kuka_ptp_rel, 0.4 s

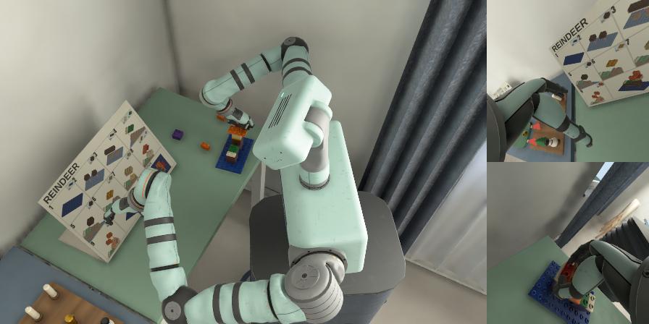R joints -25 83 9 118 131 -122 -94, 195 -485 88, 5 -20 -98, -92 36 -12, 17, tips 15 19 90, 15 59 91, 5 38 53. L joints 75 14 -48 95 77 -133 118, 517 -55 230, 0 0 -100, -100 0 0, 81, tips 13 10 103, 18 -89 104, 3 -89 105. Torso joints 220. Base. Camera 237 546 1303, -3 -58 -81, -100 6 0

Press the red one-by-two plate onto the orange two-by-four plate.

R: PTP_REL {A1 -1.16, A2 0.63, A3 1.43, A4 0.31, A5 0.75, A6 0.00, A7 -0.05}
R: GRIP(14.4)
R: SET_thumb({thumb_x -0.2, thumb_y -4.5, thumb_z 1.3})
R: SET_index({index_x -0.8, index_y 5.0, index_z 1.3})
R: SET_middle({middle_x 0.0, middle_y -0.1, middle_z 2.0})
L: PTP_REL {A1 -0.04, A2 0.07, A3 0.03, A4 0.14, A5 0.07, A6 -0.08, A7 0.07}
